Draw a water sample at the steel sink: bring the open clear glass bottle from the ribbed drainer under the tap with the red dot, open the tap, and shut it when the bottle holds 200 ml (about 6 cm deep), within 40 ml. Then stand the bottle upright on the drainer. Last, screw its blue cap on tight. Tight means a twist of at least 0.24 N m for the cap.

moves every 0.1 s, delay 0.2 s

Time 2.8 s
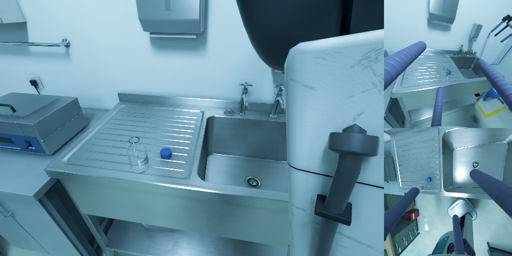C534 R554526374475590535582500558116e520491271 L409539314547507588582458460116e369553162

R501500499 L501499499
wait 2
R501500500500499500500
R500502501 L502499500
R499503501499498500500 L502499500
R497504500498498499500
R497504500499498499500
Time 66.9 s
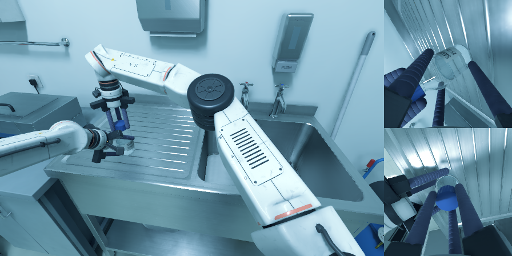C534 R430601400500600500480500598046e513548347 L429617398524565573480576439082e392547259

R501502498500540500500
R501502498500540500500
R501502499500541500500
R501502499500541500500
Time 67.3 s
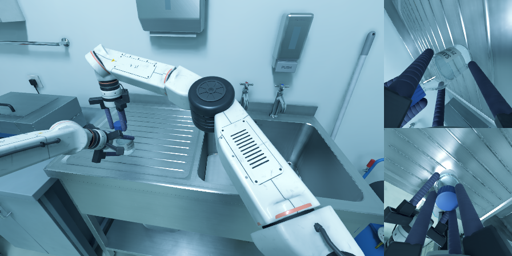C534 R430601400500600500540500592046e513549348 L429617398524565573480576439082e392547259

R501502498500540500500
R501502498500540500500
R501502499500541500500
R501502499500542500500
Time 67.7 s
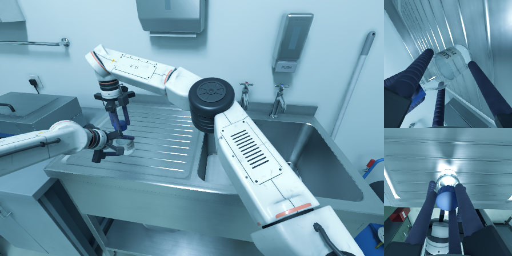C534 R430601400500600500585500552046e513550348 L429617398524565573480576439082e392547259

R501502498500542500500
R501502498500542500500
R501502498500542500500
R501502498500542500500
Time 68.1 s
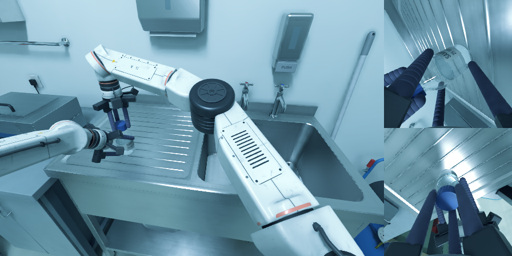C534 R430601400500600500600500493046e514550348 L429617398524565573480576439082e392547259

R501502499500542500500
R501502499500542500500
R501502498500542500500
R501502498500542500500e495513503
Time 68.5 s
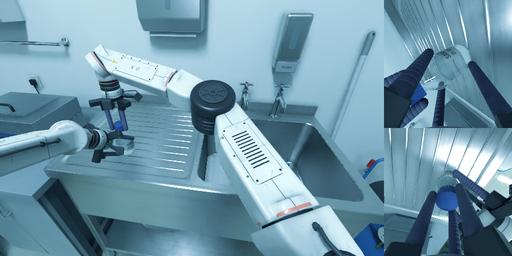C534 R430601400500600500576500435046e514551349 L429617398524565572480576438082e391548259

R501502499500542500500
R501502499499542500500
R501502498500542500500
R501502498500542500500
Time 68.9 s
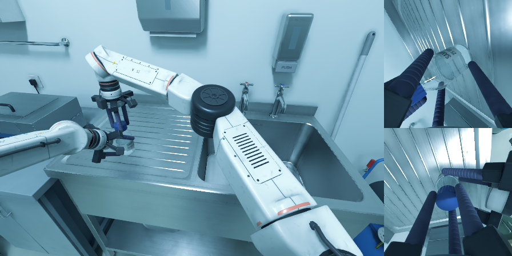C534 R430601399500600500523500403046e514555350 L429618398524565572480576438082e392547259

R501502498500542500500
R501502499499537500500
R501502499500521500500
R502502498500507500500
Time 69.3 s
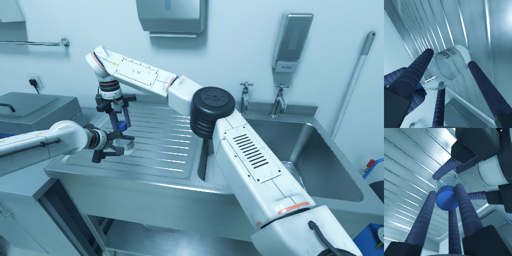C534 R430601399500600500462500407046e513556350 L429618398524565573480576439082e392547259

hold
hold
hold
hold
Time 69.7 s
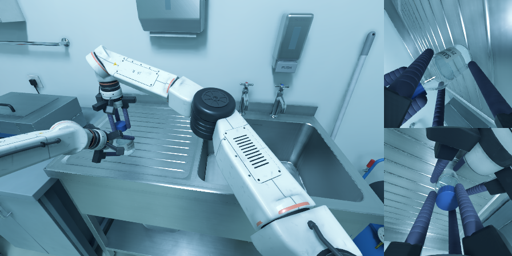C534 R430601400499600500452500412046e514556350 L429617398523565573480576439082e392547259

hold
R501502499500500499511
hold
hold
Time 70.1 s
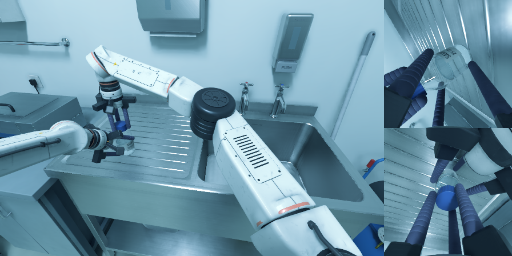C534 R430601400500600500452500412046e514556350 L429617398523565573480576439082e392547259

hold
hold
hold
R501498497500495500500
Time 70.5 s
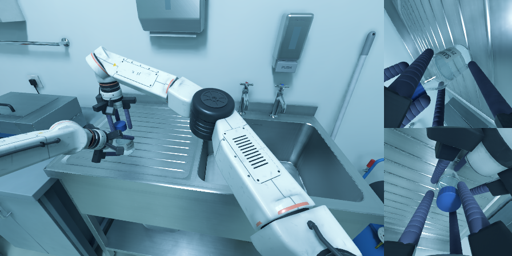C534 R430602400500600500452500412057e514556350 L429617398523565573480576438082e392547259

R501499497500478500500e496493496
R500499498500462500500e495486493
R500497498500457501500e494482492
R500498498500459501500e493486493
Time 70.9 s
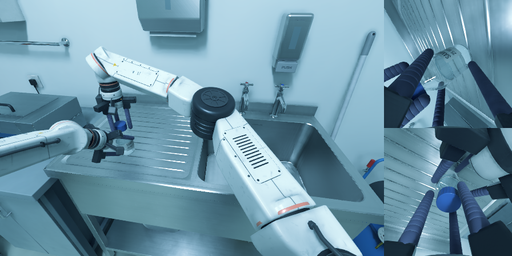C534 R430602399500600500473500404057e514553349 L429617398523565573480576438082e392547259

R501498498500461500500
R501498499500461500500
R501499499500460500500
R501499498500460500500
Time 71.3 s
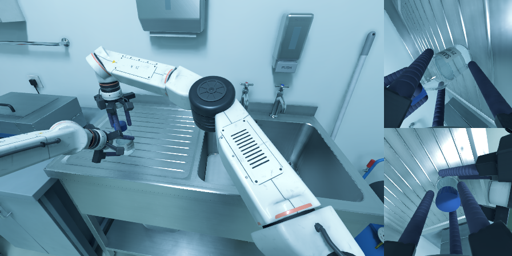C534 R430602399500600500534500406057e514548347 L429618398523565573480576438082e392547259

R501499498500460500500
R501499498500461500500
R501498498500461500500
R500498498500460500500
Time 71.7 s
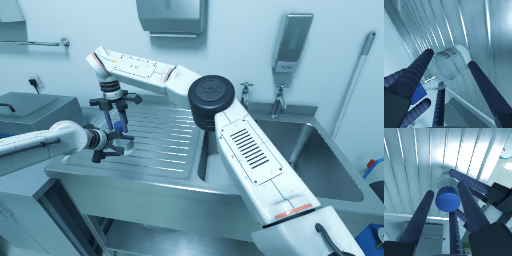C534 R430602400500600500582500443057e513548347 L429618398523565573480576438082e392547259

R500498498501460500500
R501499498501460500500
R501499498500461500500
R501499498500461500500
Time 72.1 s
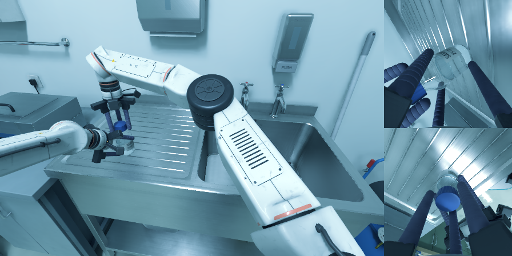C534 R430602399500600500600500500057e513547347 L429618398523565573480576438082e392547259

R500499498500460500500
R501499498500460500500
R501499498500471500500
R501498498500487500500
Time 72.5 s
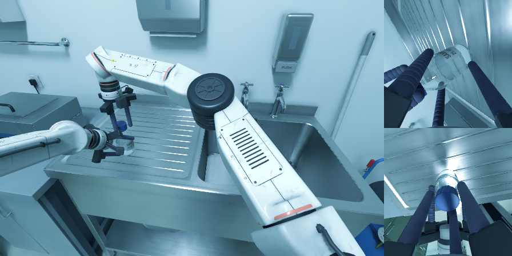C534 R430602399500600500582500557057e513546346 L429618398523565573480576438082e392547259

hold
R500499498500500500477
hold
hold
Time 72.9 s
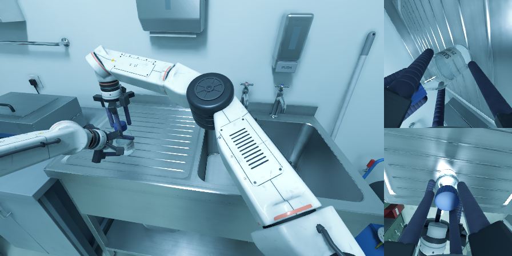C534 R430601399500600500570500572057e513546346 L429618398523565573480576438082e392547259

hold
hold
R501499498500511500500
R501500498500528500500
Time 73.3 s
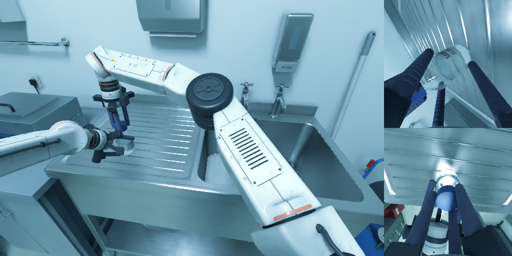C534 R430602399500600500570500572045e513546346 L429618398524565573480576439082e392547259

R501500498500538500500
R501500498500541500500
R501500498500541500500
R501500499500541500500
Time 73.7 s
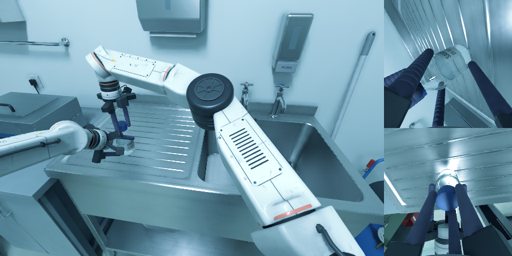C534 R430602399500600500593500536045e513547347 L429618398524565573480576439082e392547259

R501500499500541500500
R501500498500541500500
R502500498500541500500
R502500498500541500500
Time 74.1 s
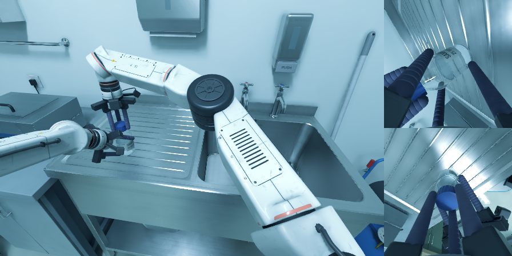C534 R430602400500600500597500475045e513547347 L429618398524565573480576439082e392547259

R501500499500540499500
R501500499500541499500
R501500498500541500500
R502500498500541500500
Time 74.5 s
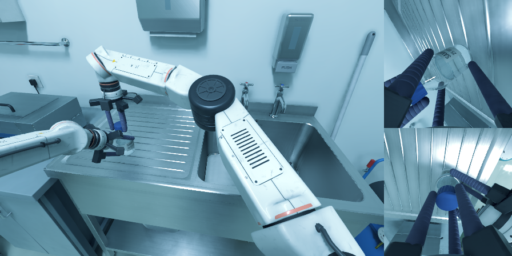C534 R429602400500600500564500423045e513548347 L429618398524565573480576438082e391548259

R502500498500541499500
R502500498500541499500
R501500498500541500500
R501500498500537500500
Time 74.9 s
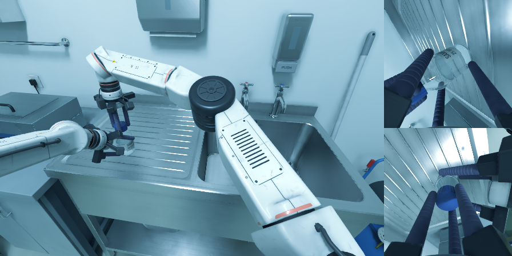C534 R430602399500600500507500400045e514548348 L429618398524565573480576439082e391548259

R501500498500523499500
hold
R500499499500504500500
hold
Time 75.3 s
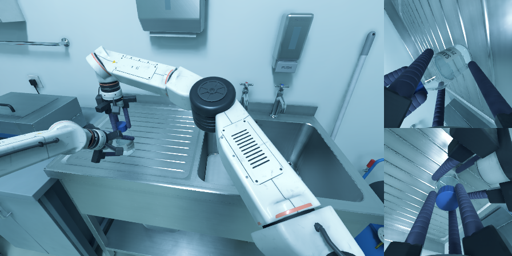C534 R430602399500600500468500405045e514549348 L429618397526565572478576439082e390550259

hold
hold
hold
hold
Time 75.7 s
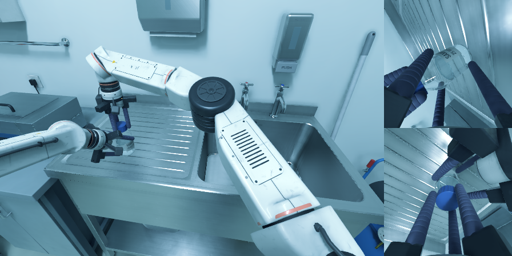C534 R430602399500600500468500405045e514549348 L429618397526565572478576439082e390550259

hold
hold
hold
hold
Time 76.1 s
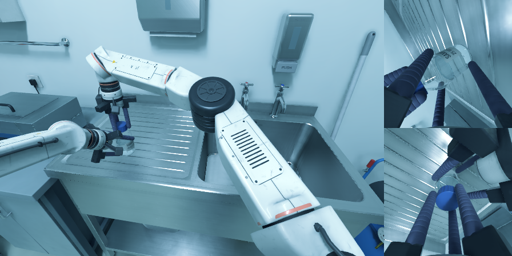C534 R430602399500600500468500405045e514549348 L429618398526565572479576439082e390550259

R501499498500504500515 L499498499500497500512
hold
L499498499
hold
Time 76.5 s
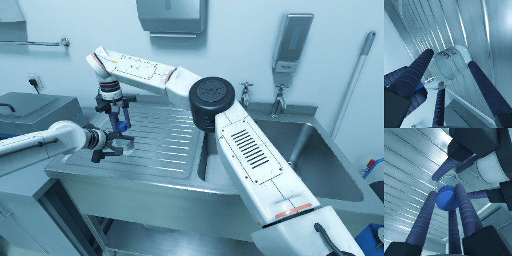C534 R430602399500600500467500406045e514549348 L429617398526565572479576439088e390549259

R500499499
hold
R500490498 L498495493501499500506e496502498
R501473498 L495486483
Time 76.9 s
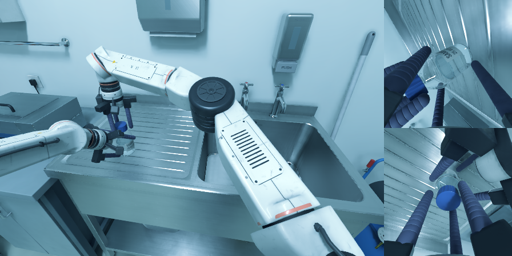C534 R430602400500600500465500406060e513549348 L429617398524565572480576439094e391548259

R505461496 L493478475500500500500
R513460493 L492474470
R524466492 L490477467
R535473491 L488481463
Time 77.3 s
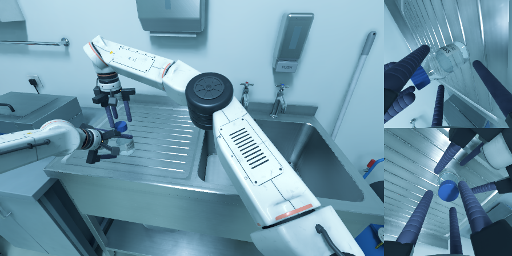C534 R431590399500600500465500406060e514542345 L427611390523564573481577439100e387540250

R542476489 L487485458e480491463
R546476487 L486486454e479494459
R538480488 L488489460
R520489493 L494494479
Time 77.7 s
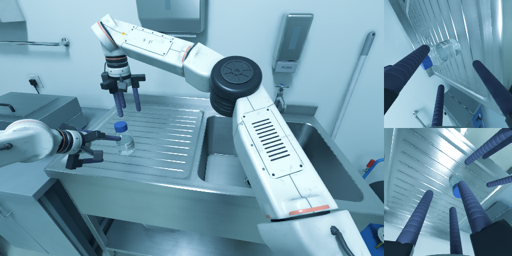C534 R446578396500600500465500406060e534535347 L421603373523564573481577439100e380533233

L498499495
hold
L500501500
hold
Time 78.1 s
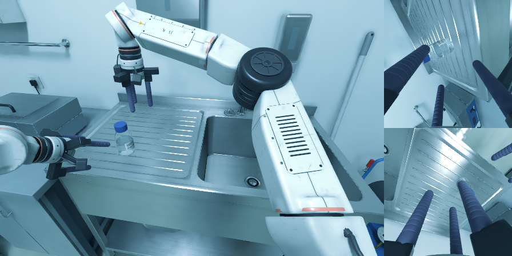C534 R454574394500600500465500406060e538533348 L418601366523564573481577439100e378532229

hold
R502497497 L502497497
R501497498 L502498498
hold
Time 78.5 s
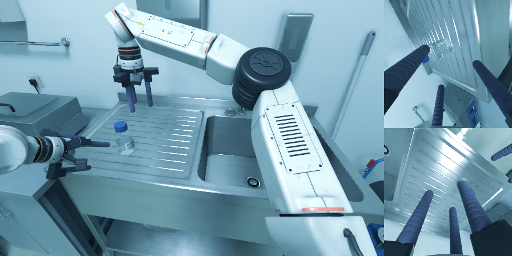C534 R454574394500600500465500406060e538533347 L419601366524564573480577439100e378532228

hold
hold
hold
hold
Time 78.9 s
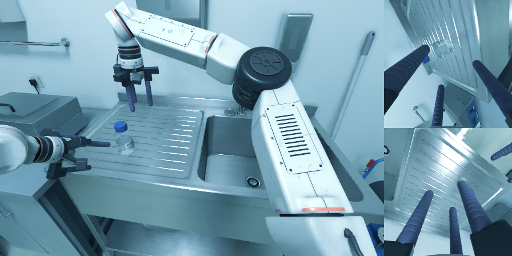C534 R454574394500600500465500406060e538533347 L419601366524564573480576439100e378532228

hold
hold
hold
hold
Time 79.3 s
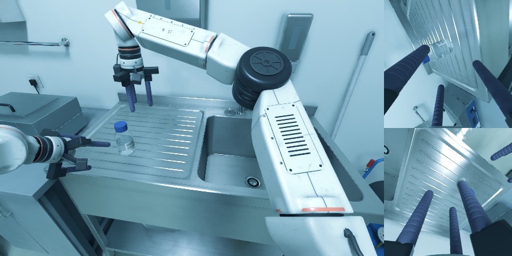C534 R454574394500600500465500406060e538533347 L419601366524564573480576439100e378532228

hold
hold
hold
hold
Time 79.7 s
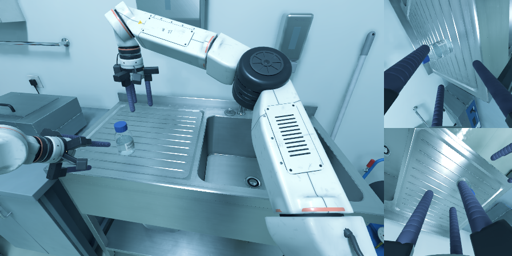C534 R454574394500600500465500406060e538533347 L419601366524564573480576439100e378532228

hold
hold
hold
hold
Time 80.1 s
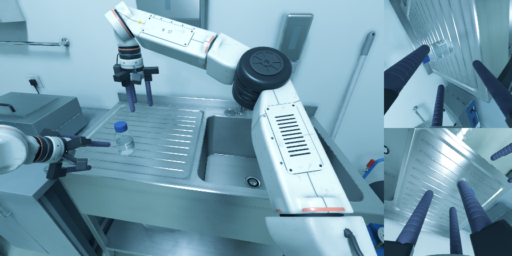C534 R454574394500600500465500406060e538533347 L419601366524564573480576439100e378532228

done
